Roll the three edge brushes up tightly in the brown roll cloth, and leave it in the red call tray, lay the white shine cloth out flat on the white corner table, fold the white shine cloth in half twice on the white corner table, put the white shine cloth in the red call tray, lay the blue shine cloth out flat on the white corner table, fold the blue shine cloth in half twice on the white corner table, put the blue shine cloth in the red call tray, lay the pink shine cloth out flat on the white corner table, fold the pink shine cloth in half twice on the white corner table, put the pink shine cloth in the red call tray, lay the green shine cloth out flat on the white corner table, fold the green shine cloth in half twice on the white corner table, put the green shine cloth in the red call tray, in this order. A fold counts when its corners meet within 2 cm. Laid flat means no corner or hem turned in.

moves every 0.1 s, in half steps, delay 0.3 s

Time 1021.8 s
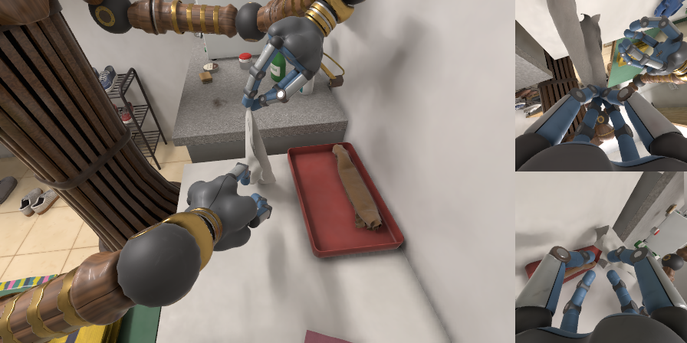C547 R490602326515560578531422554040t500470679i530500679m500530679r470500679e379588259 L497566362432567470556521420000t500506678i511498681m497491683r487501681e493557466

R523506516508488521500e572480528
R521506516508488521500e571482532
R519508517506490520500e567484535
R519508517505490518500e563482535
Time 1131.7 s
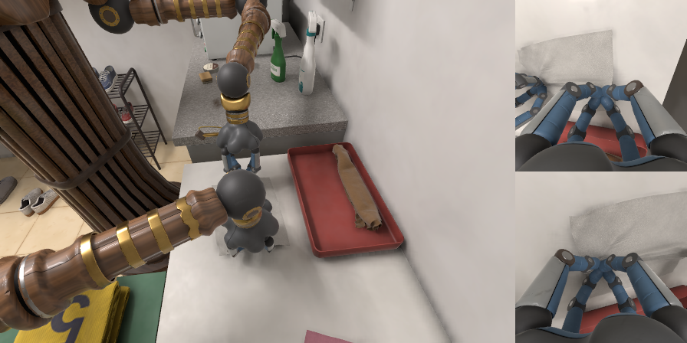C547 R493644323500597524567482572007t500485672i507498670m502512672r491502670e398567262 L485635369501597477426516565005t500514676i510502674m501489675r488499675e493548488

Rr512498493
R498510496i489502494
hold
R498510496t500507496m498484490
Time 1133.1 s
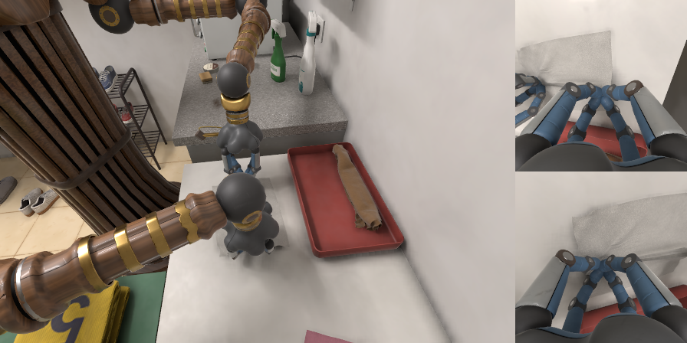C547 R493644321500597524567482572007t500486673i506499670m503512673r492502671e398567261 L485635369501597477426516565005t500514676i510501674m500490675r488499675e493548488

R498500498
Ri488501492
Rt500509495m497482489
Rr514498491
hold
Ri488502492 Li496499498r506501497
Lt500507501i507499501m500494501r495501500
L498498500t500520503i527499505m500473504r474501504
L500498500500500502500t500533503i535499504m500466503r467501503
L500496498t500525501i536500503m500465503r465501503
L500496498500500502500t500520500
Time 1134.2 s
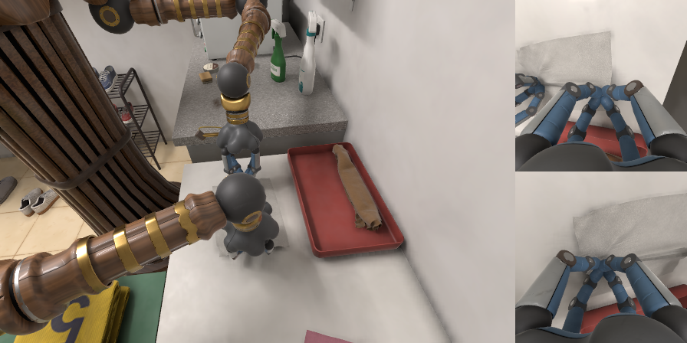C547 R493643321500597524567482572007t500485673i506498671m503512674r492502672e398567261 L485635369501597477426516565011t500517676i513501675m500487675r486499675e493548488

L498496498500500504500
L498496498
L500498496498500502500
L500498496498502504500
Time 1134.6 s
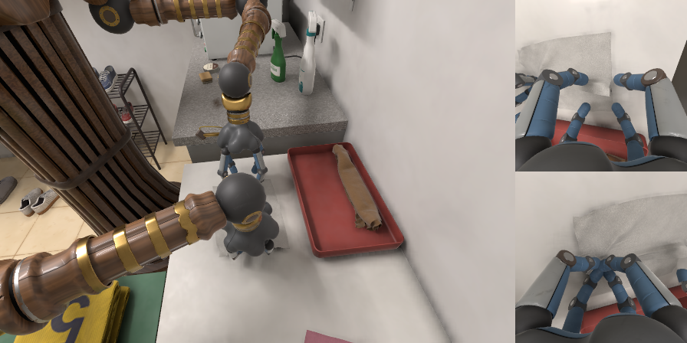C547 R493643321500597524567482572007t500485673i506498671m503512674r492502672e398567261 L486634369499597477425515565080t500550679i551500679m500450679r450500679e493548487

L500498496
L500498496500500504500
L500498496500500504500
L500498496500500504500
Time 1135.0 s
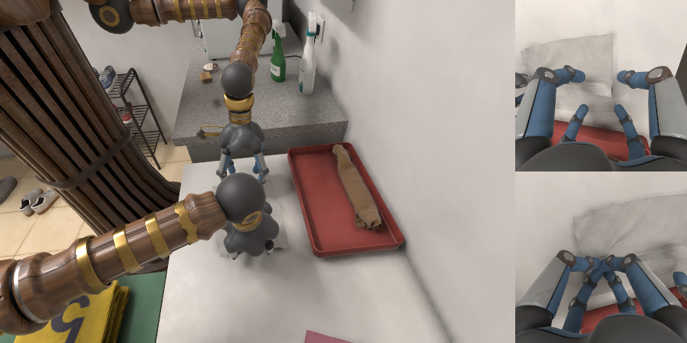C547 R493643321500597524567482572007t500485673i506498671m503512674r492502672e398567261 L486634368496597477425513565086t500553679i553500679m500448679r448500679e493549487

L502500494498500504500
L503502492498500504500
L503502490498500506500
L503502490500500506500
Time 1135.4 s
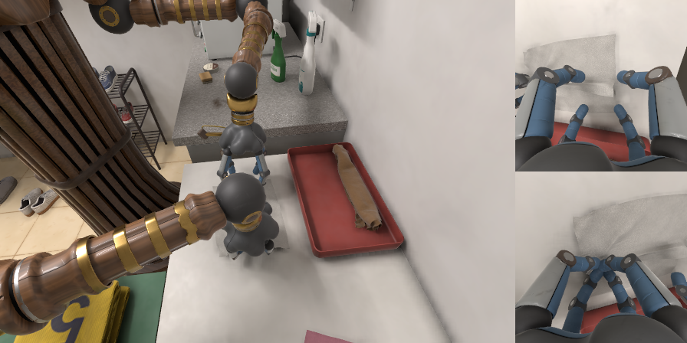C547 R493643321500597524567482572007t500485673i506498671m503512674r492502672e398567261 L486634366493597477425510565086t500553679i553500679m500448679r448500679e493550486

L503504492500500504500
L502504494498500502500
L500504496498500502500
L500508500
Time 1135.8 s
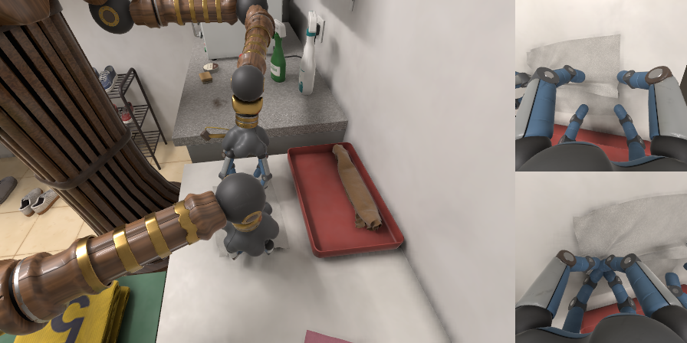C547 R493643321500597524567482572007t500485673i506498671m503512674r492502672e398567261 L487634364489597477425507565086t500553679i553500679m500448679r448500679e493552483

L500512502
L500514502
L500514502e500508496
L500512502e500504496
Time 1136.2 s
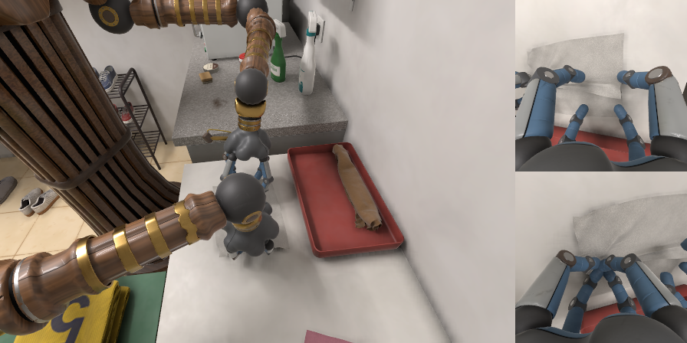C547 R493643321500597524567482572007t500485673i506498671m503512674r492502672e398567261 L487636363488596476425507565086t500553679i553500679m500448679r448500679e493554483

L500508502
L502504502
L506500502
Rm497482488 L510498503
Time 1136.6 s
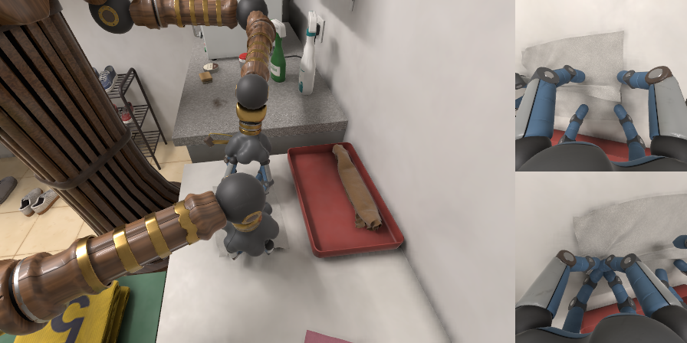C547 R493643321500597524567482572007t500485674i506498671m503512674r492502672e398567261 L487639363488596476425507565086t500553679i553500679m500448679r448500679e493555483

L514498503r499499501
L518500505r498499501
L520500504r499499500
L520500504
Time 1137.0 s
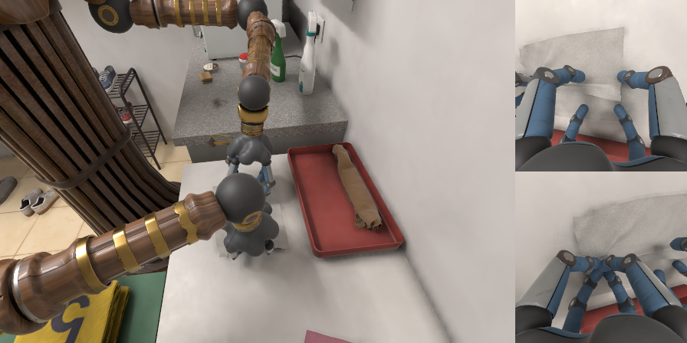C547 R493643321500597524567482572007t500485674i506498671m503512674r492502672e398567261 L489640363488596476425507565086t500553679i553500679m500448679r448501679e493555483

L518500503r498500500
L518498503
L516498503
L510500503r498500501e502498494
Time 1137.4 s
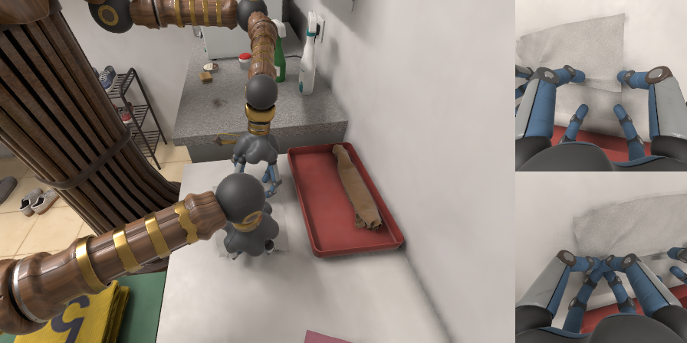C547 R493643321500597524567482572007t500485674i506498671m503512674r492502672e398567261 L494640364488596476425507565086t500553679i553500679m500448679r448500678e493556483

L506498502
L500494502500500496500
Ri488502492 L496492500501500492500
L492488501501500488500
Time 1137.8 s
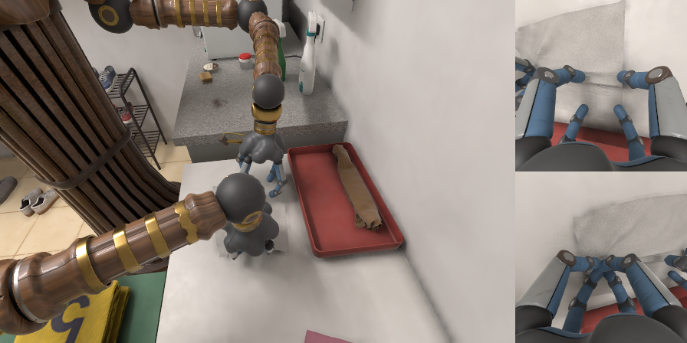C547 R493643321500597524567482572007t500485673i506498671m503512674r492502672e398567261 L497640364488596476425507565086t500553679i553500679m500448679r448500678e493555483

L488482501501500486500r501500500
L492484501501500486500
L494488500501500488500
hold
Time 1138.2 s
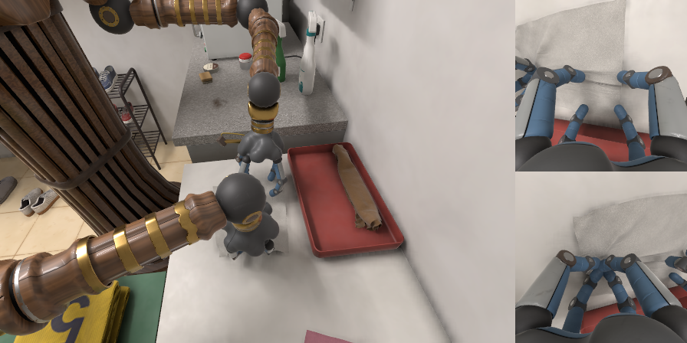C547 R493643321500597524567482572007t500485674i506498671m503512674r492502672e398567261 L497638364495597477425511565086t500553679i553500679m500448679r446500679e493551483

Rt500510495 L498496502
hold
hold
Ri487502492m497481488r515498490
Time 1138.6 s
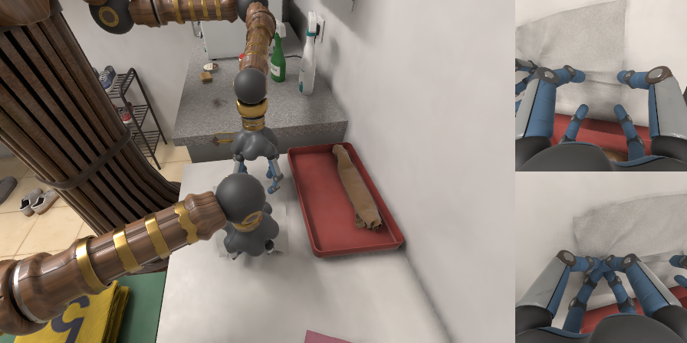C547 R493643321500597524567482572007t500486674i506498671m503512674r492502672e398567261 L496636364501597477426516565086t500553679i553500679m500448679r447500679e493549483

Rt500510494 L498498500t500502500i502500500m500497499r498500499
L492500499500498500500m500497499
L486500497m500498500r498500500
L481500493500496500500
L479500492e501498486
L477500492500496500500
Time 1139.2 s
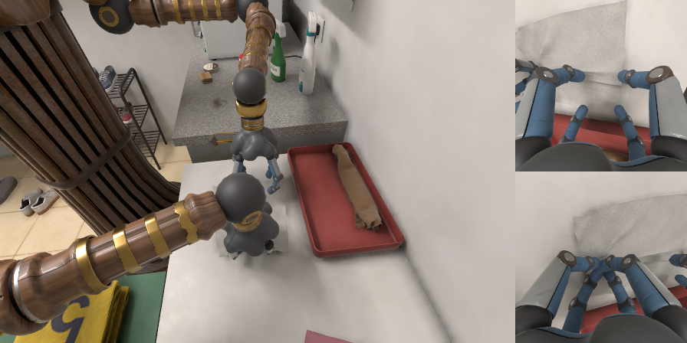C547 R493643320500597524567482572006t500486674i506498671m503512674r492502672e398567261 L494636363501597477425516565090t500555679i555500679m500445678r446500679e493549482

L477500492500496498500
L481504493500496500500
L488502497
L494506500
